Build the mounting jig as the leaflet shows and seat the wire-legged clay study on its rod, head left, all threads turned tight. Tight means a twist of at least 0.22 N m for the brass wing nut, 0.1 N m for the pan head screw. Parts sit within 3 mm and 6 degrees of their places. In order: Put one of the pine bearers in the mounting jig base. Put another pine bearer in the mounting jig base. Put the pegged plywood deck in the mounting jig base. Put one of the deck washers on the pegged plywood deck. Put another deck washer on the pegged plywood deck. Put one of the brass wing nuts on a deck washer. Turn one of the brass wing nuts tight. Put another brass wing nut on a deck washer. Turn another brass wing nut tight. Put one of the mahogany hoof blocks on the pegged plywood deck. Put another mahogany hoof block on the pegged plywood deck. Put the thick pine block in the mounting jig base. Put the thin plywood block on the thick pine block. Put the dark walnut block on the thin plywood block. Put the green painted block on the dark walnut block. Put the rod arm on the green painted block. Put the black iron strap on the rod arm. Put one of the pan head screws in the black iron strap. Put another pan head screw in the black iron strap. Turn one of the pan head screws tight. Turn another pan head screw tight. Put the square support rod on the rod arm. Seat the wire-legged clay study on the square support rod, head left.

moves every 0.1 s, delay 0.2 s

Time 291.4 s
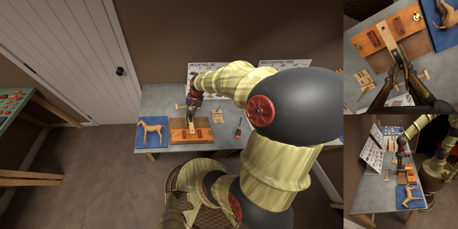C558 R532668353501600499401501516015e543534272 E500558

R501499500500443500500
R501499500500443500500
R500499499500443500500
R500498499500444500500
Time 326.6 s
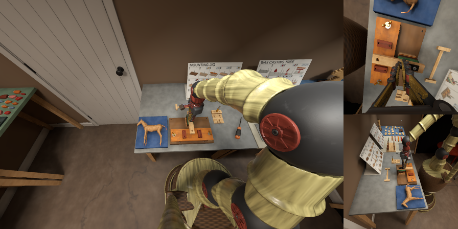C558 R532669342501600499500501600005e544532263 E500558

hold
hold
hold
R501499499500514500500
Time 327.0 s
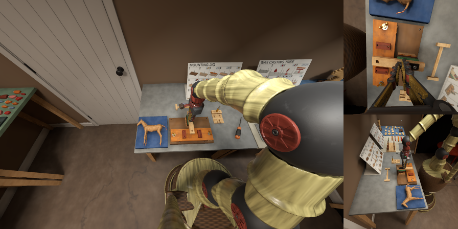C558 R532669342501600499479501598006e544532263 E500558

R500499499500528500500
R500499499500535499500
R500499499500536500500
R501499500500537500500
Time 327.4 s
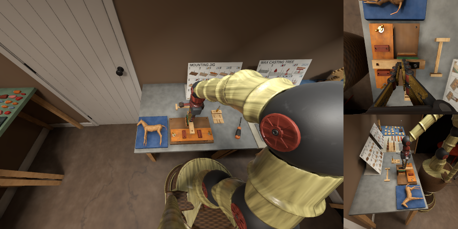C558 R532669342501600499504501600005e544532263 E500558

R501499500501538500500
R501499499501538499500
R501499499500535499500
R501499499499522500500
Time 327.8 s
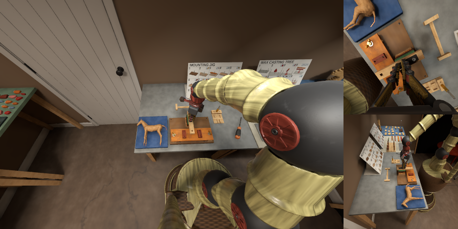C558 R532668342501600499559500581006e544532263 E500558

hold
hold
R502500499501500500500
hold
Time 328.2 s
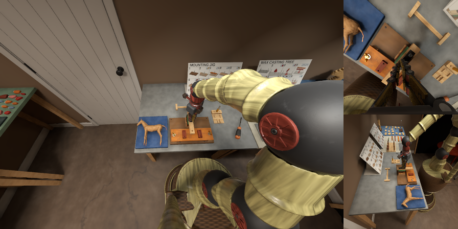C558 R532668342501600498573501568005e544532264 E500558

hold
R501499499500500500500
hold
hold
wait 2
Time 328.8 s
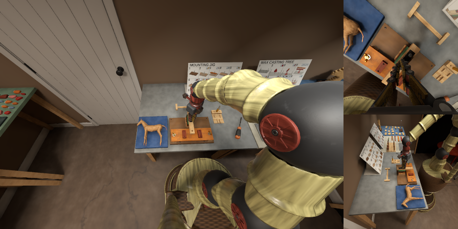C558 R531668342501600499574500568005e544532263 E500558

hold
hold
hold
R501498499500500500510
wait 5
R502499500
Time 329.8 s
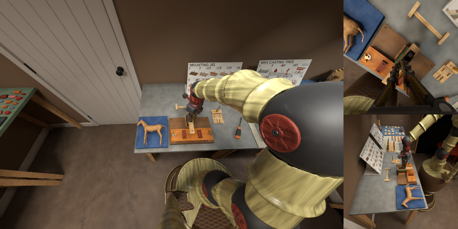C558 R531668342501600499574500568015e544532263 E500558

R502498500500495500500
R503496499500487500500
R503494499500482500500
R503492500500480500500
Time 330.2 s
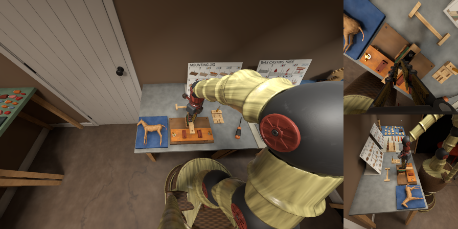C558 R532668342501600499566500575015e544532263 E500558

R503492502500480500500
R502492506501480500500
R502492511501480500500
R501491517501480500500
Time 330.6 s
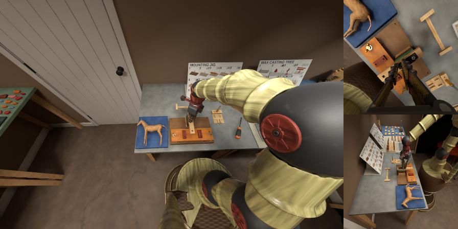C558 R532668342501600498546502589015e544532263 E500558

R500491523501480500500
R499490527502480500500
R498490531504481500500
R499492531505481500500
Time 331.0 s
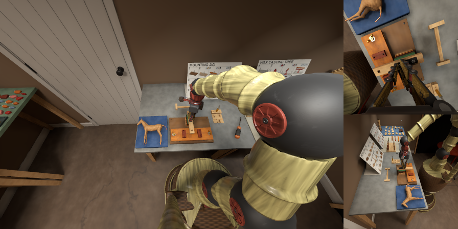C558 R531667349501600496516504599020e543533272 E500558

R502502513501481500500
R502500503501480500500
R501498497502481501500
R501500497501481501500
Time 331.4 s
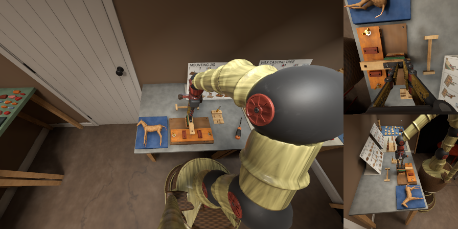C559 R531667353501600497492503600016e543533271 E500558

R501503499500481500500
R501505500500481500500
R501503500500486500500
R502501498500493500500
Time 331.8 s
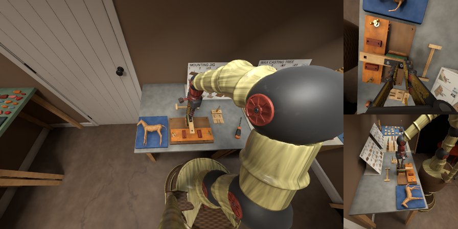C558 R531668353501600498465502594016e543534273 E500558

R501501498
R501501498500500500484
hold
hold
hold
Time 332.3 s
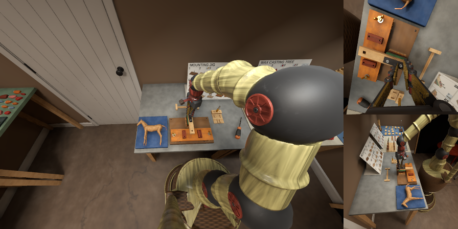C558 R531668353501600499459501591016e543534272 E500558

hold
hold
hold
hold
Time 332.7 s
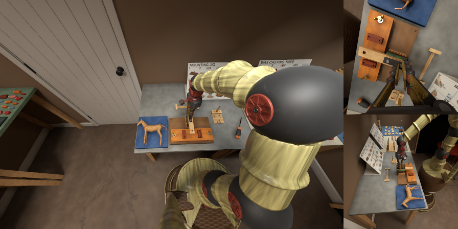C558 R531669353501600499459501591008e543534272 E500558

hold
hold
hold
hold
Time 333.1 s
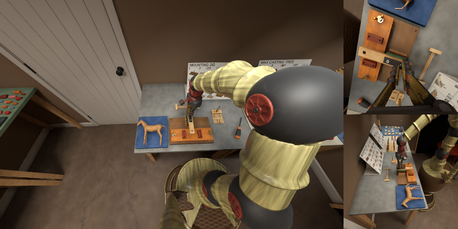C558 R531669353501600499460502591006e542534272 E500558

R501500499500506500500
R501500499500512500500
R501500499500515500500
R501500499500515500500
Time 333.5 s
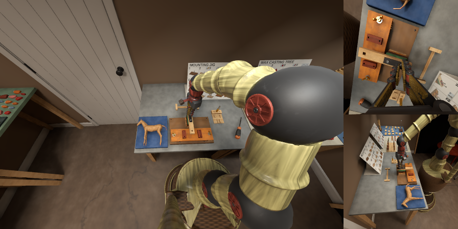C558 R531669353501600499466501594006e543534273 E500558

R501499499500500500500
hold
hold
hold
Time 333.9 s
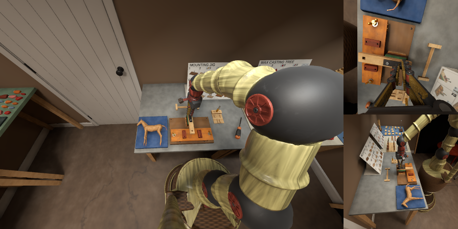C558 R531669353501600499471501596006e543534272 E500558

hold
R501499499500500500511
hold
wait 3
R501499499
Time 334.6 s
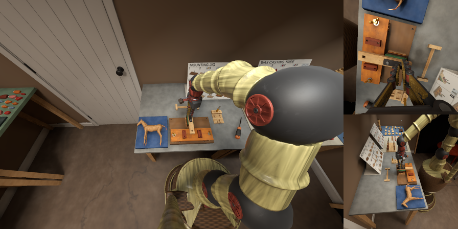C558 R531668353501600499470501595012e542534272 E500558

hold
R501495500
R502487500
R511481503500494500500
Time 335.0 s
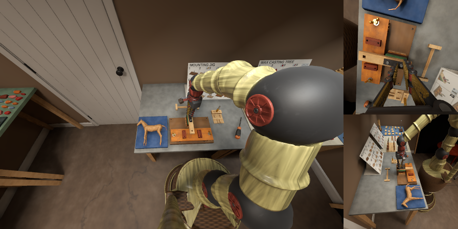C558 R531668353501600499470502596017e543534272 E500558

R526479508500485501507
R539484513500477501500
R547490517500472500500
R549496518500469500500
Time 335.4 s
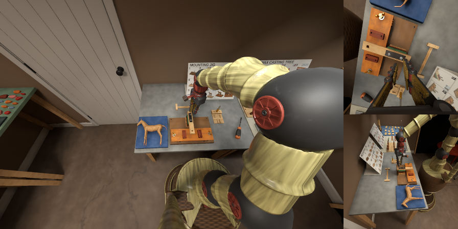C558 R543661357500600499449501586017e545532270 E500558

R550498519500469500500
R551500519500469499500
R551500518501468499500
R551500518501468499500
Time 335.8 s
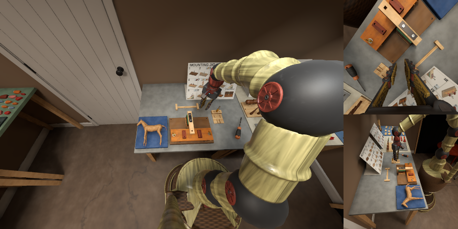C558 R563660365499600499417500555024e550534277 E500558

R550500518501469499500
R548504518500470499500
R544508517500472499500
R533512512500479499500
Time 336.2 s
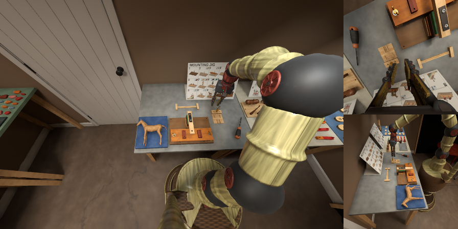C558 R581661372499600499402499519024e557537286 E500558

R519513506501488499500
R508510502501494499500
R502504500
R500500500
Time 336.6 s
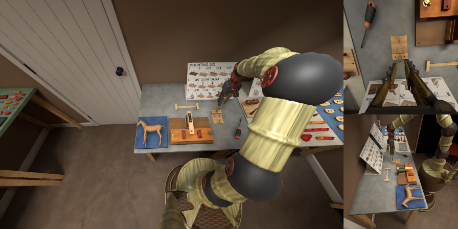C559 R590667376499600499400499497024e562541292 E500558

hold
hold
hold
hold
hold
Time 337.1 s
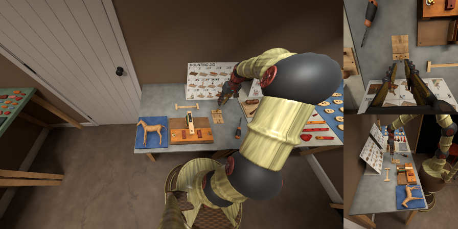C559 R590667376499600499400499498024e562541292 E500558

R499498498
R498498498
hold
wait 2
R500505500
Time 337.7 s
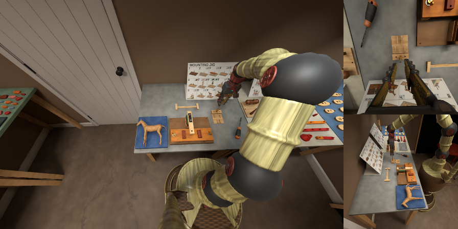C559 R590667376499600499400499498024e562541292 E500558

R500512500
R500520500
R500521500
R500520499
R500515499
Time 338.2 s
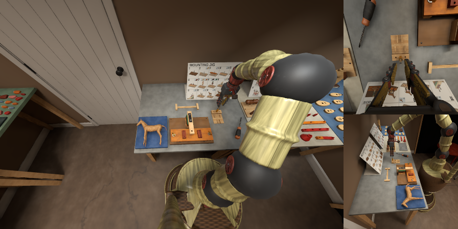C559 R590674376499600499400499498024e563544295 E500558

R500507499
R500501499
hold
R499499499500499499476
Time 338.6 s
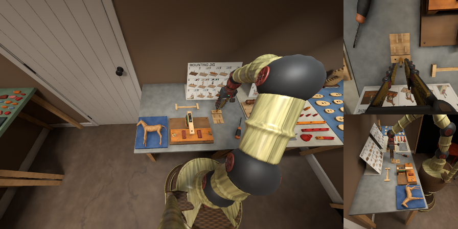C559 R590679376499600499400499498024e564545297 E500558

hold
R499498499500500500500
hold
hold
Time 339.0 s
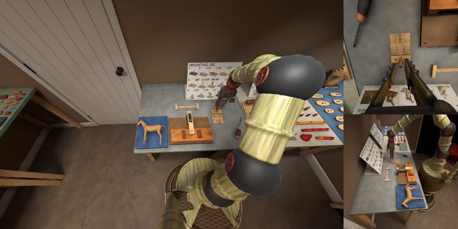C559 R590679376500600499400500497024e564545297 E500558

R500499499
hold
hold
hold
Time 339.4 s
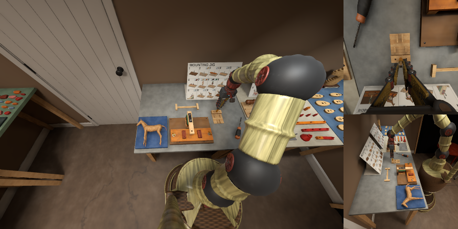C559 R590679376500600499400500497008e564545297 E500558

hold
hold
hold
hold
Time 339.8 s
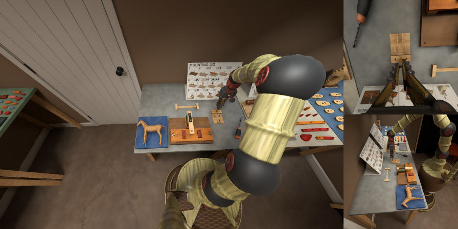C559 R590679376500600499400500497007e564545297 E500558

hold
R500490499
R498480497
R489470489
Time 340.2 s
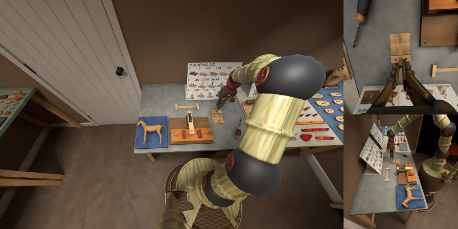C559 R590677376500600499400500497007e563545297 E500558

R477466480
R467468472
R461474467
R458479464
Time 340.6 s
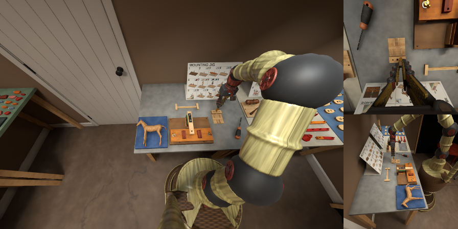C559 R580665368500600500400500497007e558538285 E500558

R458481464
R458481464
R458481464
R458481463
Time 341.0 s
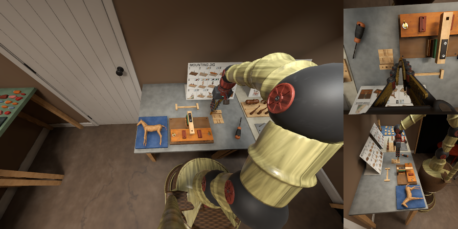C558 R563657354501600500400501497007e550532268 E500558

R458482463
R458482463
R459483464
R460487465
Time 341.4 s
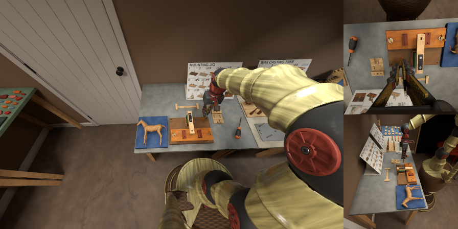C558 R548651341501600500400501497007e546529250 E500558

R463492468
R474501477
R487508487
R495509495
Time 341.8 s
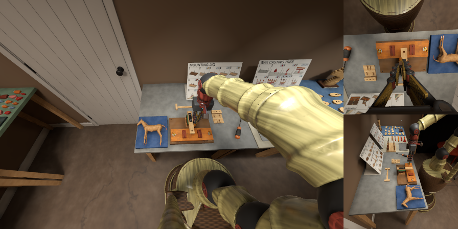C558 R533648329501600500400501497007e548529238 E500558

R499504498
R500499498
hold
hold
